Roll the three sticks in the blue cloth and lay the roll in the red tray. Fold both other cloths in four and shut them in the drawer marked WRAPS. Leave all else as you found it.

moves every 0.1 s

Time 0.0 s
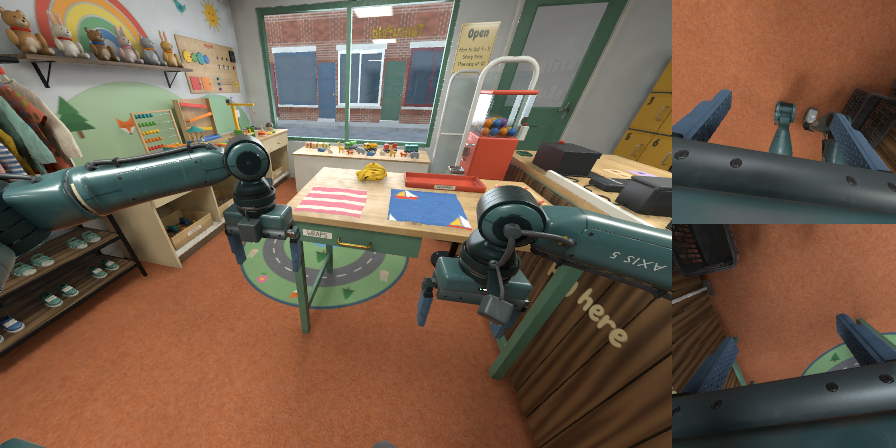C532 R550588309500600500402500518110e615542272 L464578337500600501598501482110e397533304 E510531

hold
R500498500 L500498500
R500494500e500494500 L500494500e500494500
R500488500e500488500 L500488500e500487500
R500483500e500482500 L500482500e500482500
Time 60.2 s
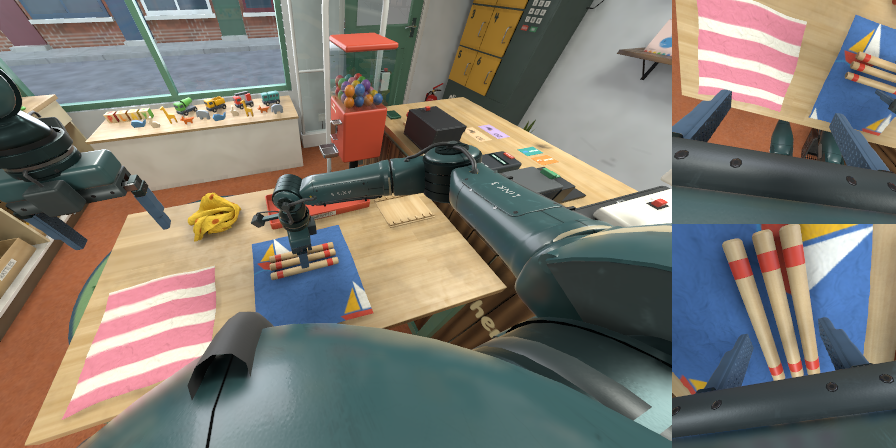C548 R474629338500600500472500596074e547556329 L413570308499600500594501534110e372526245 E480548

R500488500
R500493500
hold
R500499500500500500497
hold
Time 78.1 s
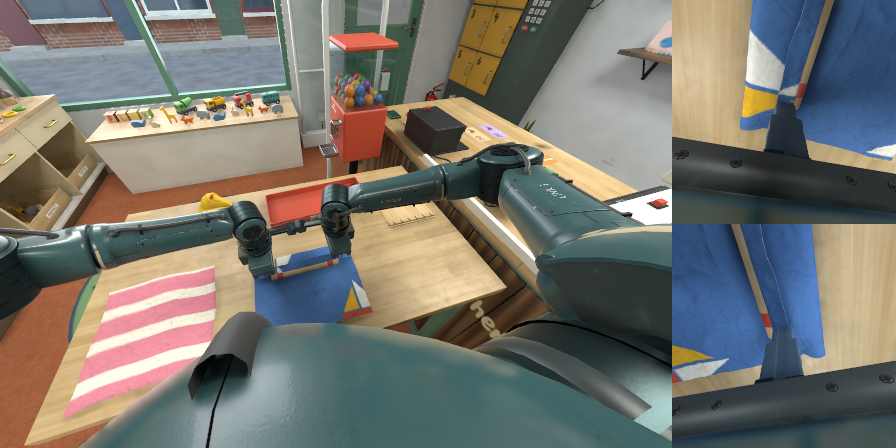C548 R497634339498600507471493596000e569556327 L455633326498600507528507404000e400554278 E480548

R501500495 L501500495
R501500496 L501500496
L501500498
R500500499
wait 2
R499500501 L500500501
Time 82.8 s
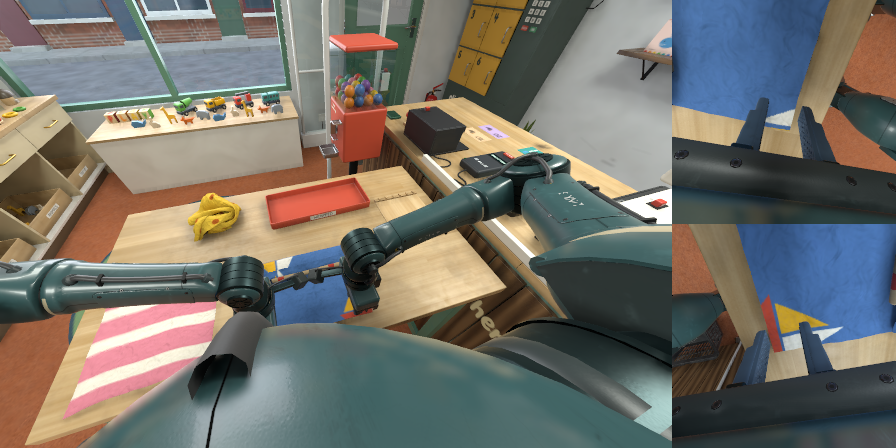C548 R509632304500600500471500596034e579558323 L463632290500600500529500404034e393555272 E480548

hold
R500501500500500500495 L500501500500500500495
R500503497 L501504498
R501506495500500500494 L501507496500500500492
R502508494 L501507495
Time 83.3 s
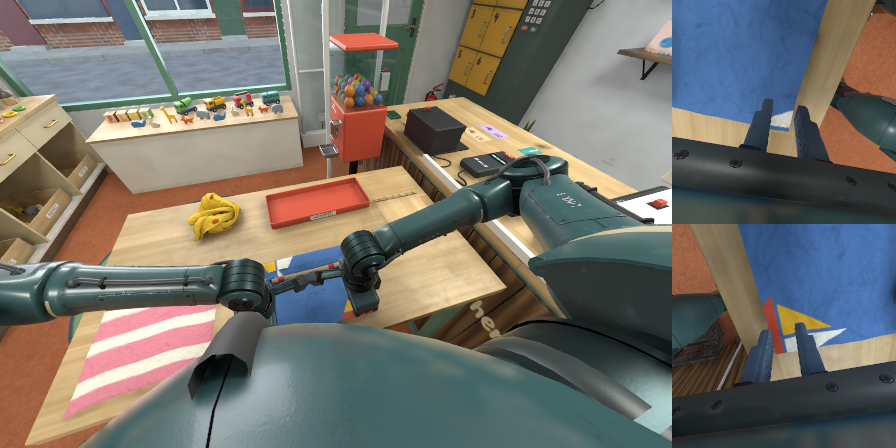C548 R509633303500600500471500596025e579559323 L464633289500600500529500404025e393556272 E480548

R502508493500500500495 L502507495500500500495
R502508493 L502508495
R502508494 L501508495
R501506497 L501506497
R500504499 L500504499
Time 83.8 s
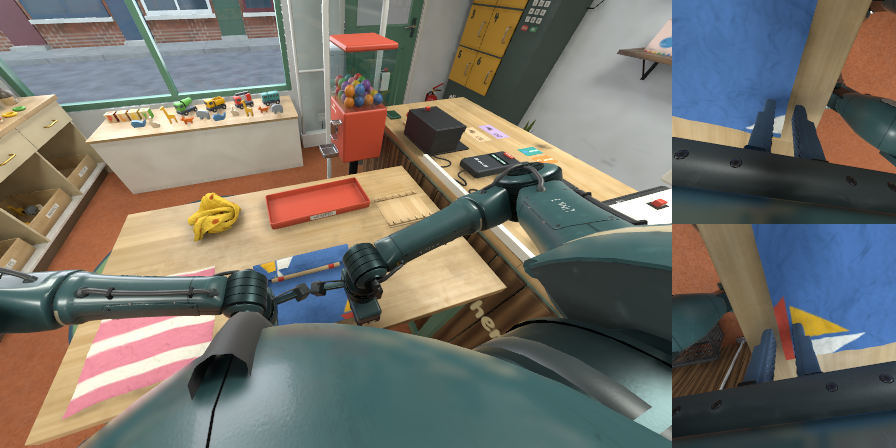C548 R510637300500600500471500596020e579561322 L464637287500600500529500404020e394559272 E480548

R500504500 L500503500
R500504500 L500503500
R500503500 L500504500
R500503500 L500504500
R500504500 L500503500
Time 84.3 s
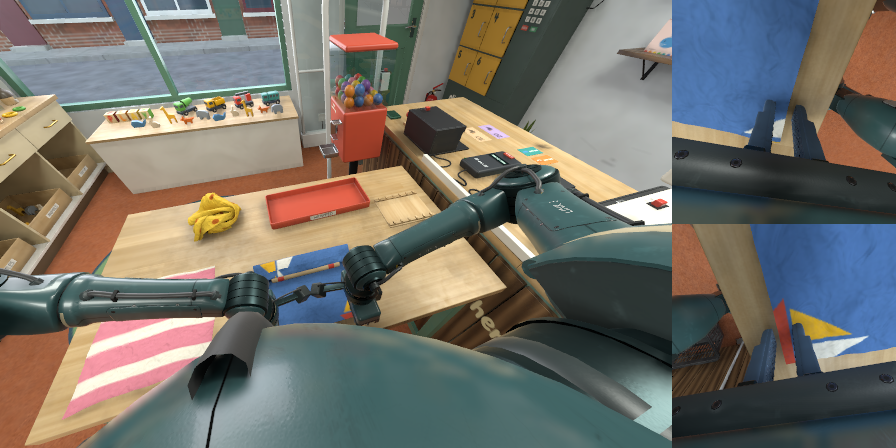C548 R510639300500600500471500596020e579562322 L464639287500600500529500404020e394560271 E480548

R500504500 L500502500
L500503500
hold
hold
R500503501500500500495 L500503501499500500495
R500503502500500500490 L499503502499500500490
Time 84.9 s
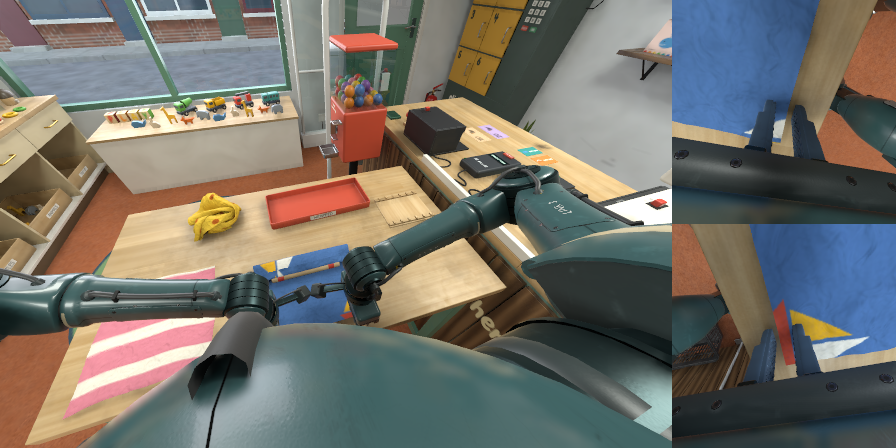C548 R510639300500600501471499596018e579563322 L464639287500600500529500404015e394560272 E480548

R500503503 L499503502
R500503503499500499496 L499503502500500500497
R500503503 L499502502
R500503504 L498502502499500500495
R500503504 L498502503
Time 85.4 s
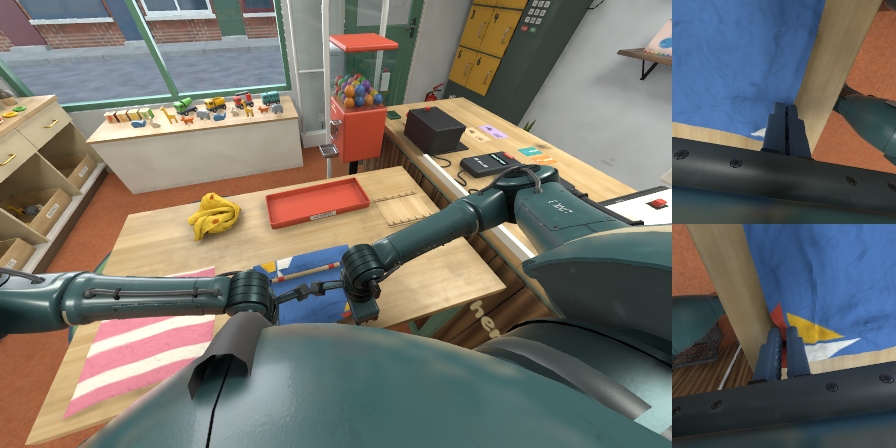C548 R509639301500600500471500596007e578562322 L464639288500600500528500404000e394560272 E480548

R500503504 L499502503500500500500
hold
hold
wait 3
R500501501500501500496 L499501501
R500499501500501500505 L499499501500500500510
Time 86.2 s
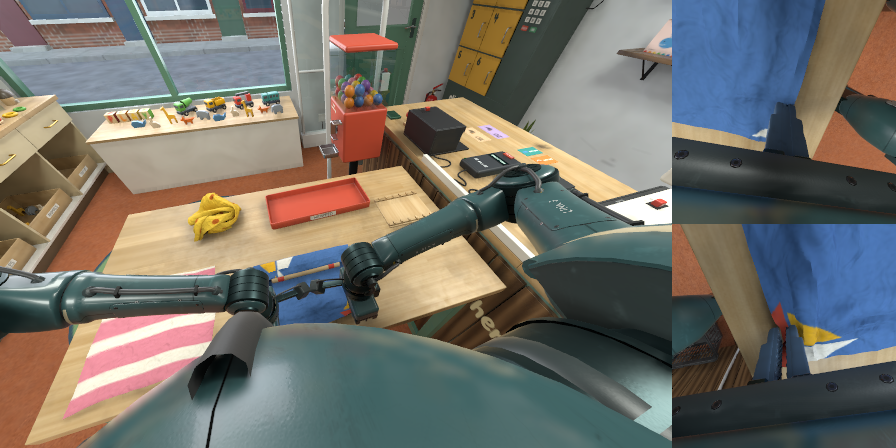C548 R509639302500600500471500596006e578562322 L464639289500600500528500404000e394560272 E480548

R501498501 L499497501500500500507
R500497501500500500509 L500496501500500500511
R500496501 L500497501
R499497502500500500507 L499498502500500500512
R499498503 L499499502
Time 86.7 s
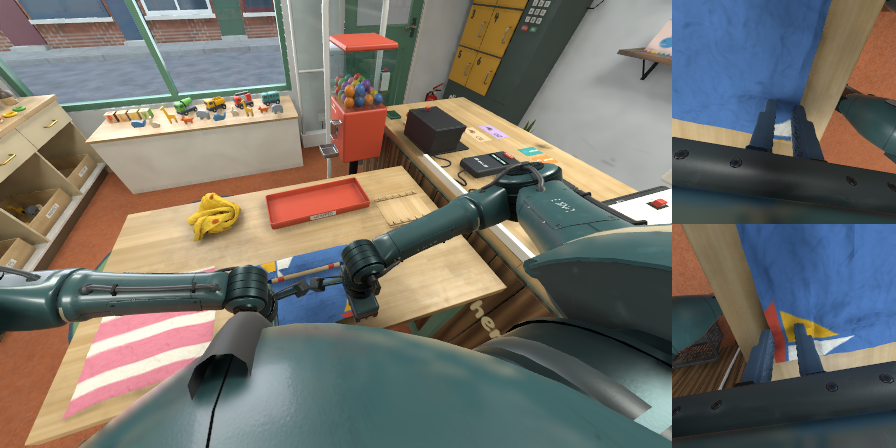C548 R509638302500600500472500596027e579561322 L464637289500600500528500404022e394559272 E480548

R499499503500500500506 L499499503500500500510
R500499502 L499499503
R500499502 L500498502
L500499501
R500500501
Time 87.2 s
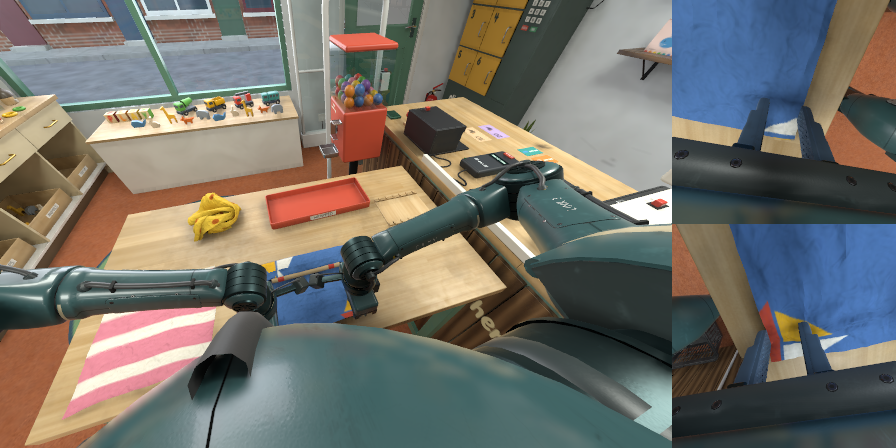C548 R509637303500600500472500596033e579561323 L463637290500600500528500404032e394558272 E480548

hold
hold
R500501500 L500501500
R500502500 L500502500
R499503500 L500503500
R499503501 L500503500
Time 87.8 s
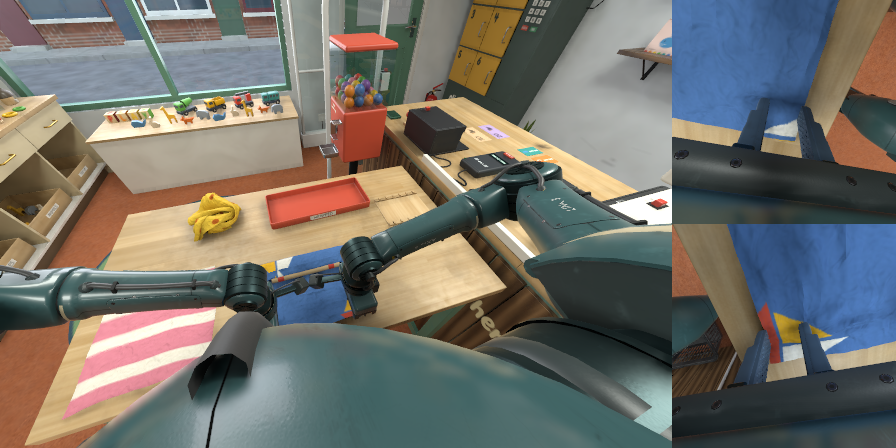C548 R509638304500600500472500596033e579561323 L463638290500600500528500404032e394559272 E480548

R500503501 L500503500
R500503501 L500503500
R500503501 L500503500
R500503500 L500502500
R500503500 L500502500
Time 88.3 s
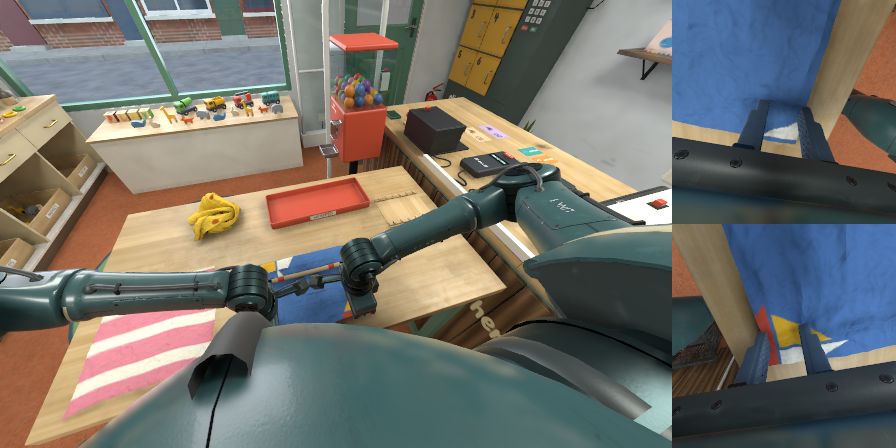C548 R509639304500600500472500596032e578562322 L463639291500600500528500404032e394559272 E480548

R500503500 L500503500
hold
hold
R499503502500500500495 L500503501500500500495
R499503503500500500490 L499503502500500500490
R499503504 L499503503
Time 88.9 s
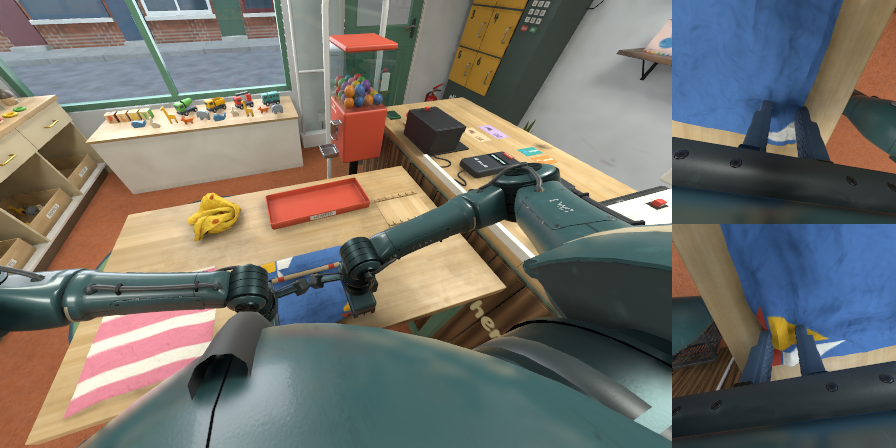C548 R508639305500600500472500596023e578562323 L463639291500600501528501404023e394560272 E480548

R499503504501500500494 L498503503499500500494
R499503504e497498502 L498503504
R500503504500500500494 L498503503500500500494
R499503505 L498503504
R499503505500500500497 L498503503499500500497
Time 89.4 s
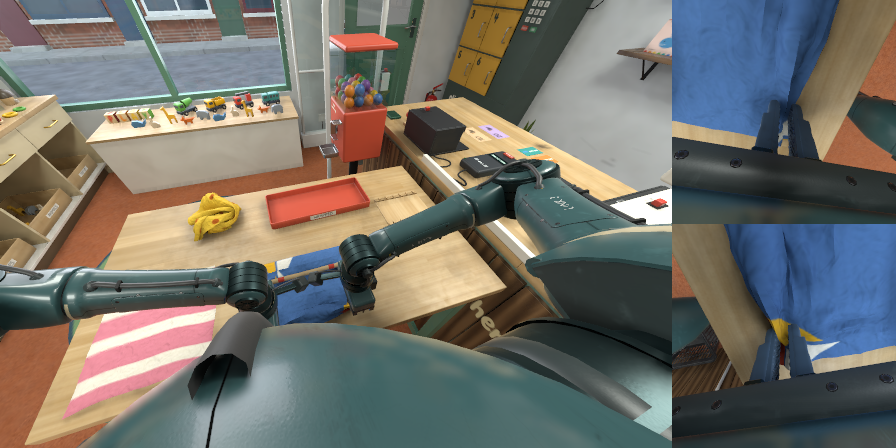C548 R508639306500600500472500596011e578560323 L463639293500600500528500404011e394559272 E480548

R499503504 L498503504
R500503504501500500495 L498503504
R500503504 L498503504500499500495
R500504504 L498503503
R500505502
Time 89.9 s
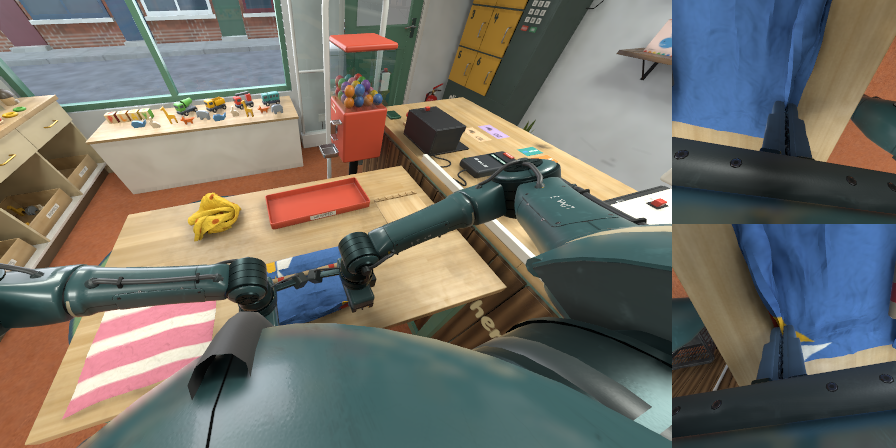C548 R508639308499600500471499596002e578560323 L462639294501600500528499404002e394559272 E480548

hold
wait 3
R500497502 L498496502
R500491503 L498490503e499491502
R500487503 L499486502
R500486502 L500485501
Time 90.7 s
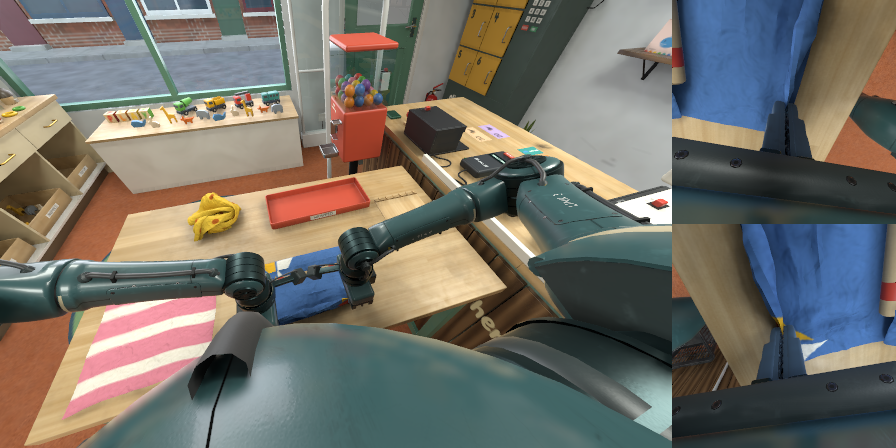C548 R507636308500600500471499596002e578558323 L462635295500600500529500404002e394556272 E480548

R499484503499500499500 L499484503
R498482506498500499500 L498483507498500500500
R498482507497500499500 L498482508
R498482508 L498482508498500499500
R497483510498500499500 L497483510497500499500
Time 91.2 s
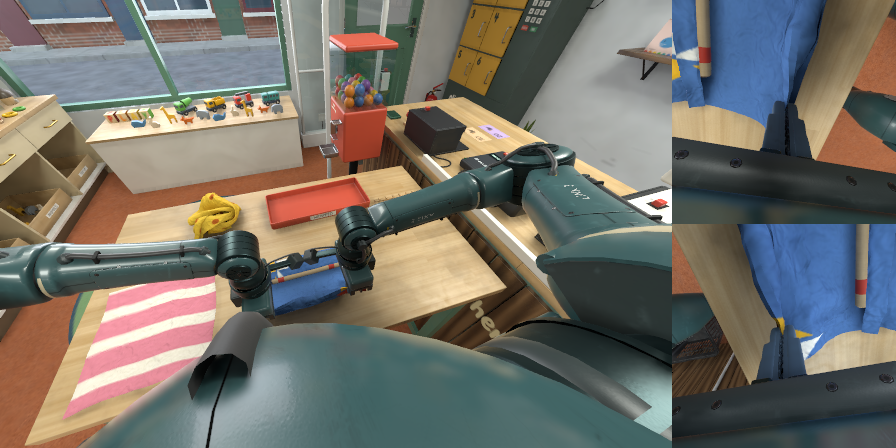C548 R507627311501600497471503596002e578554325 L461626298501600497529497404002e393551273 E480548

R496484513497500499500 L495484513497500499500
R496485515496500499500 L496485515497500499500
R496486515497500499500 L496486515497500499500
R496486515497500499500 L496485515497500499500
R495486515497500499500 L495486515497500500500
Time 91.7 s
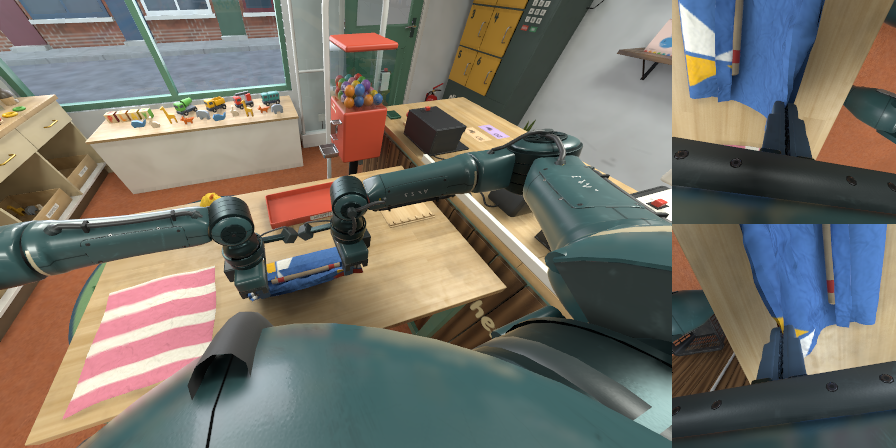C548 R504618319503600491471509595002e577550326 L459618305503600491528491405002e393547274 E480548

R495489516498500499500 L495489516497500500500
R495493517498500499500 L495493518498500499500
R495494519497500499500 L494495519498500499500e505494505
R494495519497501499500 L494495519497500499500
R495495519497500499500 L494495519497500499500
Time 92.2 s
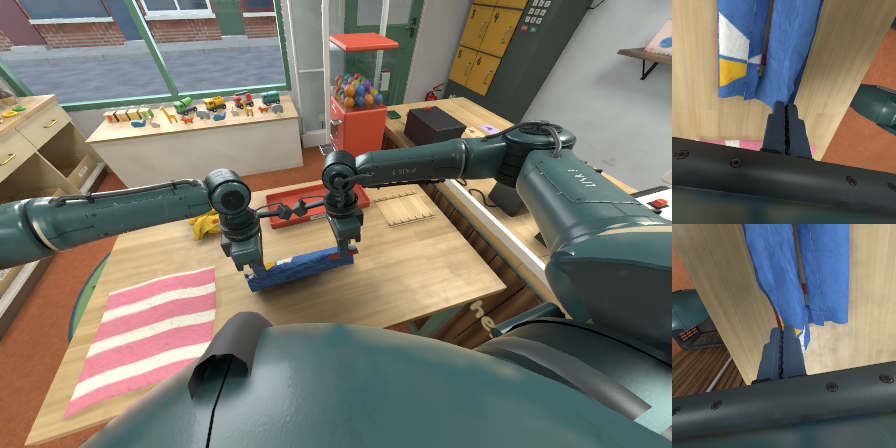C548 R502614327504599486472514595002e573547328 L456613314504599487528486405002e396544276 E480548

R495496519497500499500 L494496519498500499500
R495499519498500499500 L494500518498500500500
R495503518498500499500 L494503518497500500500
R495505519497500499500 L494505518497500499500
R495505518497500499500e486500503 L495505518497500499500
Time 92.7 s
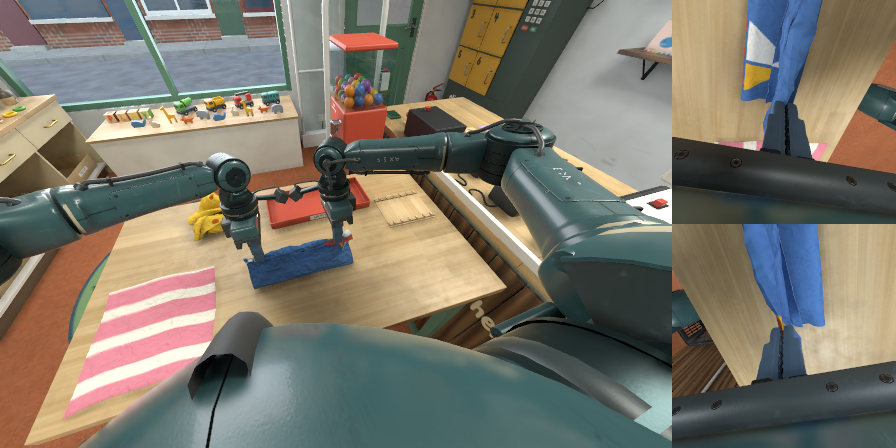C548 R498614338506598480472520594002e567548329 L453613325506598480528479406002e401546280 E480548

R495505518498500499500e486498503 L494505518497500500500
R495505518498500499500e486501502 L494505518498500500500
R496508516497500499500 L495508516498500499500
R497511514497500499500 L496511514497500499500
R497513513497500499500 L496513513497500500500
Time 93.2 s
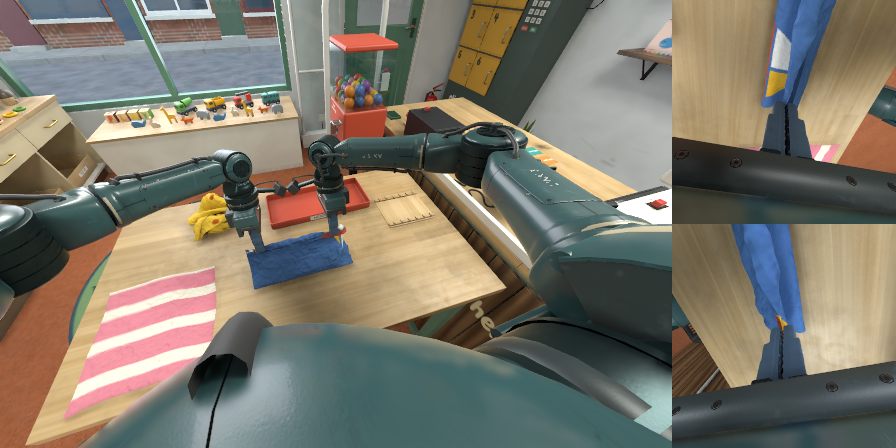C548 R496618347508597475473526593002e559550330 L451618333508596475527473408002e409549284 E480548

R497512513498500499500 L496513513498500500500
R497513513498500499500 L495513512498500499500
R497513512498500499500 L495513512498500499500
R497515511498500499500 L496515511497500500500
R498518509498500499500 L497518509
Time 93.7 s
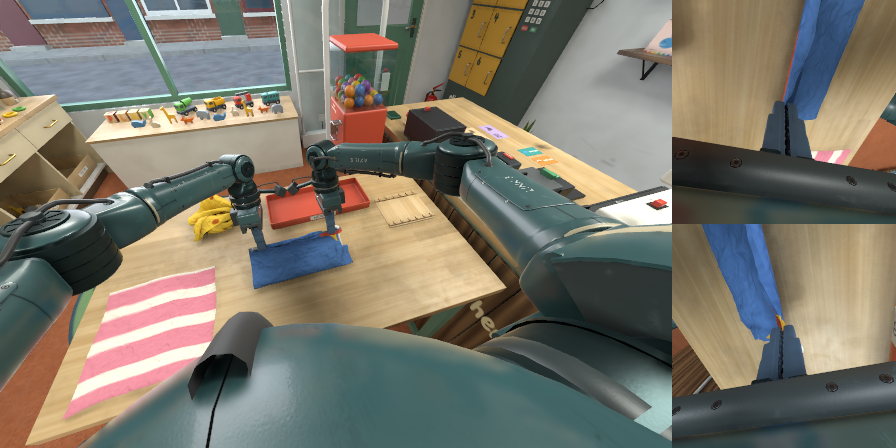C548 R494625354509595470473531591002e550554330 L449625340510595470527468409002e420555287 E480548

R499520508498500499500 L497519509498500500500
R499517508498500499500 L497518508
R500511505 L498511504
L498503502500500501500
L498500500
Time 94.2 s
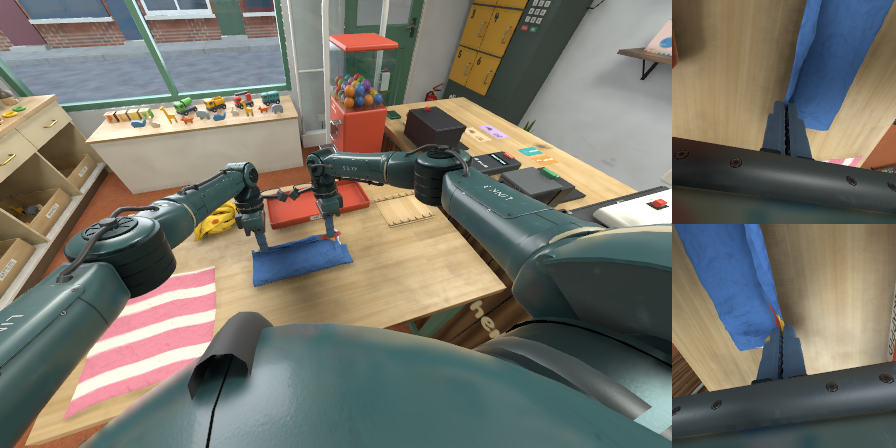C548 R493632356510594467473534590002e544558329 L448632343510594468527466410002e433559289 E480548

hold
hold
R500503500501500500500 L499503500
R500505500502500500500 L499505499501500501500
R501507500502500500500 L500507499502500501500
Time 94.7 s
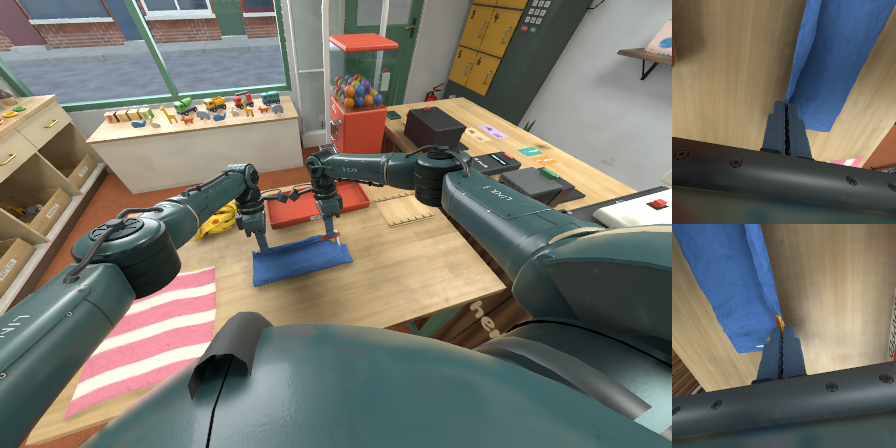C548 R493633356509594469473533591002e544558329 L448633343509594468527467410002e433560289 E480548

R501507499502500501500 L499507500503500501500
R501507499503500501500 L500507499503500501500
R502506498504500501500 L500506498503500501500
R501506498504500501500 L500506497503500501500
R501505498503500501500 L500505498503500501500
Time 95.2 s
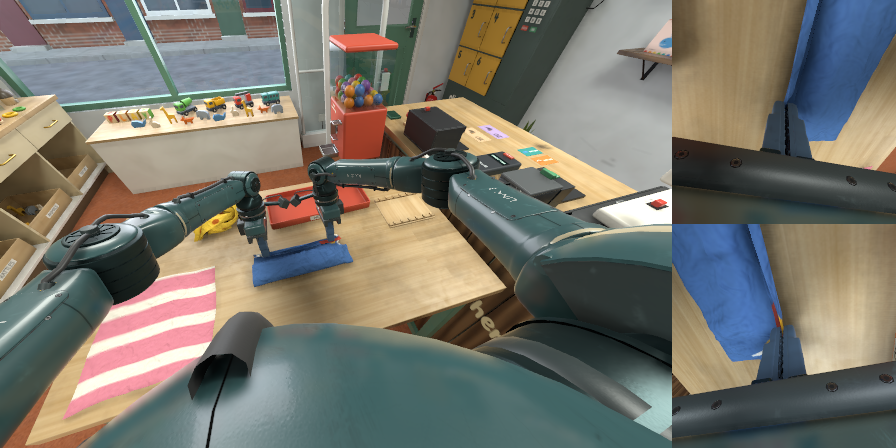C548 R493637356508596474472527592002e547559329 L448637342508596473527472408002e426561287 E480548

R501503499
L499501499
hold
L499500500
hold
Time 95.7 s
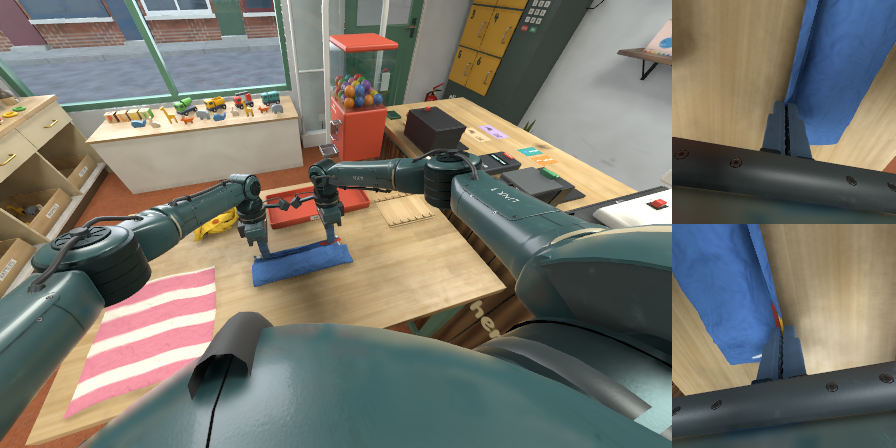C548 R493638355507597475473526593002e548560329 L448637342508597475527474407002e424561287 E480548

hold
R500499503501500500520 L499499502501500501520
R499498505502500500500 L498498505502500501500
R498498504
L500499502
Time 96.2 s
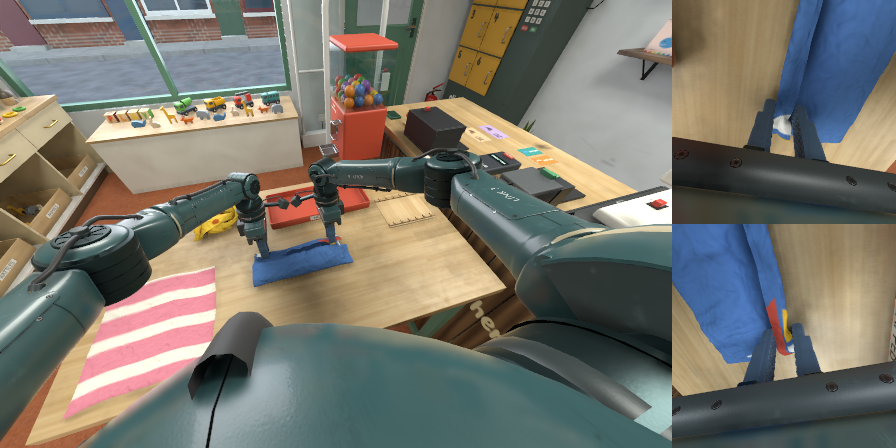C548 R493637357507597477473524593022e548559329 L448637343507597477527476407022e424560287 E480548

hold
hold
hold
R500493500502500501506 L500493500502500500503
R500486500504500501512 L500486500504500501505e480487498
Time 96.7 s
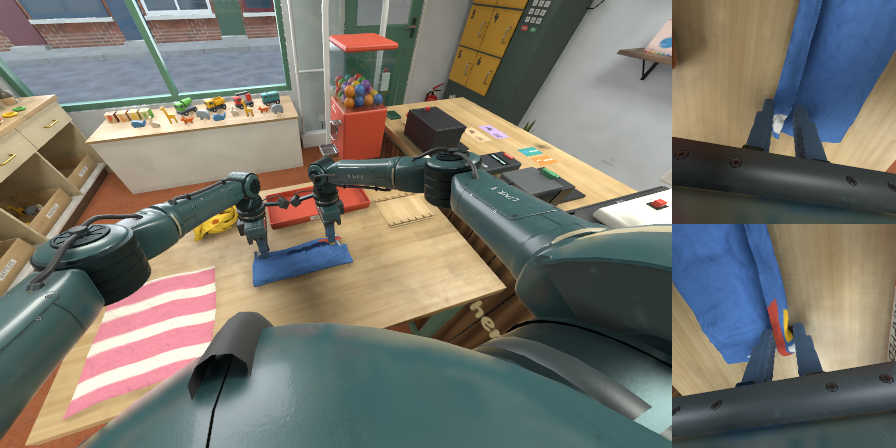C548 R493636357506597478472523593022e549559329 L448636343507597478527477407024e423560287 E480548

R500482500505500501500 L499483500505500501500e479485499
R500483500504500501509 L499484499504500501503
R500484501504500501500 L499485499504500501500
R499485499504500501507 L497484499504500501500
R495490494503500501500 L487486491503500501500
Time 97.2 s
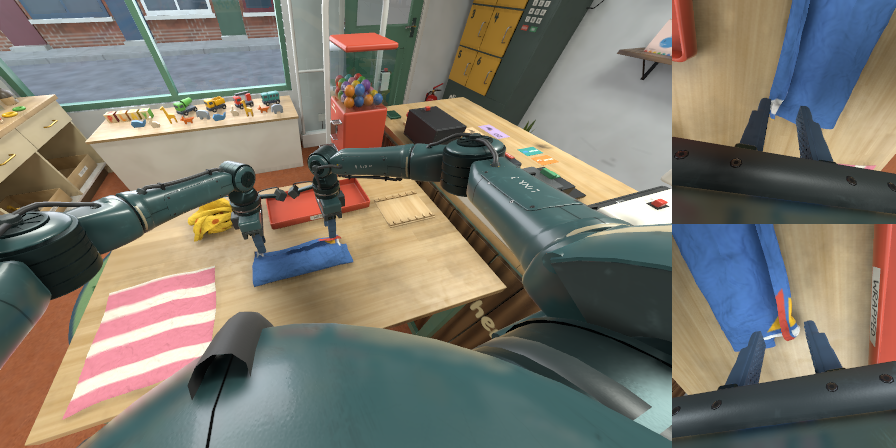C548 R493627357504599486472514595048e555553330 L447627343504599486528485405030e413553285 E480548

R490496488503500501507 L475487482503500501503
R487499485503500501500 L468488477
R488499485502500501507 L468488478502500500500e463486478
R488500486502500501500 L469488478502500500500
R488500486502500501508 L469488478502500501503
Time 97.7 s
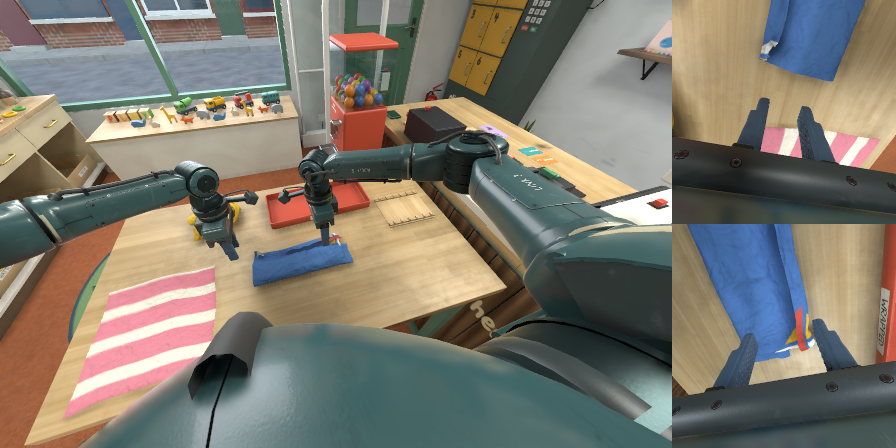C548 R487626350503600491472509596062e555552330 L431620332503600491528491404033e393546274 E480548

R487499485503500501500 L468488478502500501500
R488499485503500501507 L469488478502500501500
R488499485502500501500 L469487478502500501500
R488500485502500500507 L468487478502500500503
R488500485502500500500 L468488478502500500500e479491469
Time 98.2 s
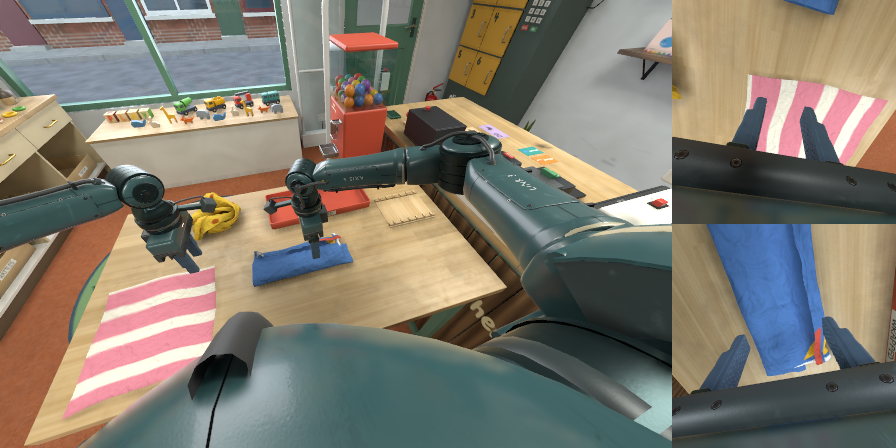C548 R481625342501600496472504596084e552553330 L414613320501600496528496404039e378542258 E480548

R488499486503500501508 L469489478502500501500e481490468
R488499486 L469488478502500501500e483492467
R489499486502500501500 L471489479502500501500e485493468
R493500491 L481493487e492496480
hold
